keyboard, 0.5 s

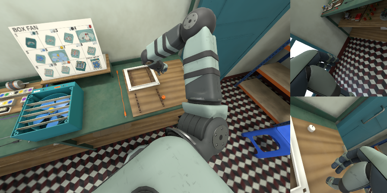R 115 513 531, 7 99 8, 67 -10 74, 16, tips 12 25 104, 20 54 105, 5 54 105, -8 34 55. L -525 471 -350, 0 100 0, 100 0 -4, 81, tips 13 10 103, 18 -89 104, 3 -89 105, -11 -90 102. Base. Head -37 57. Camera 640, 0 84 54, 100 0 0

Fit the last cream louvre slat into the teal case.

R> d114 f22 w39 k2 e14 j2 x1
